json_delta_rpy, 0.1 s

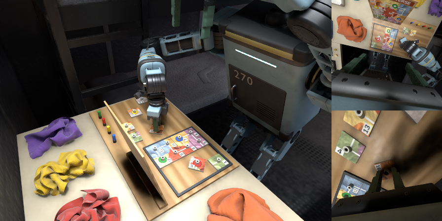R 446 -172 35, 0 0 -100, -71 -70 0, 28. L 432 -19 479, 0 0 -100, 0 -100 0, 110. Base. Camera 786 416 637, -43 -67 -61, -84 54 1

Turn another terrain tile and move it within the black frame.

{"right": {"grip": 0.06}}
